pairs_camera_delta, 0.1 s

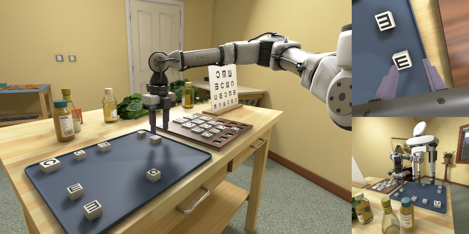R -58 38 678, -1 96 29, 74 -19 65, 44. Base. Camera 288, 1 -96 -29

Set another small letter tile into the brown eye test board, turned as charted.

position x=-13 y=+6 z=-7 rotation rx=+0.1 ry=-4.8 rz=-1.4
